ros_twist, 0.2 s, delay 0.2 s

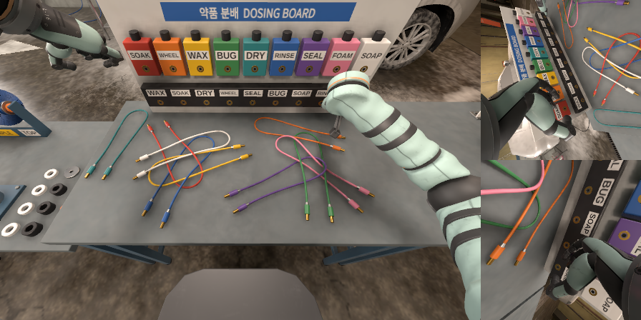R 598 -313 960, 19 -78 -60, 87 42 -27, 22, tips 13 15 91, 14 63 91, 5 37 62. L 484 274 1160, 40 50 -77, -57 79 21, 24, tips 13 -14 91, 14 -66 92, 5 -36 63. Base. Head 0 45. Camera 156 0 1327, 58 0 -81, 0 -100 0

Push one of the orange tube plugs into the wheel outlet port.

right_twist: {linear: {x: 0.049, y: -0.007, z: -0.097}, angular: {x: -0.02, y: 0.02, z: -0.94}}
right_gripper: {position: 0.015}
right_thumb: {thumb_x: 0.000, thumb_y: 0.008, thumb_z: 0.000}
right_index: {index_x: -0.002, index_y: -0.015, index_z: 0.000}
right_middle: {middle_x: 0.000, middle_y: 0.000, middle_z: 0.000}
left_twist: {linear: {x: 0.017, y: 0.042, z: -0.128}, angular: {x: 0.27, y: -0.33, z: -0.60}}
left_gripper: {position: 0.018}
left_thumb: {thumb_x: 0.000, thumb_y: 0.000, thumb_z: 0.000}
left_index: {index_x: 0.001, index_y: 0.016, index_z: 0.000}
left_middle: {middle_x: 0.000, middle_y: 0.000, middle_z: 0.000}
cmd_vel: {linear: {x: 0.000, y: 0.000}, angular: {z: 0.00}}
head: {pan: 0.00, tilt: 0.00}
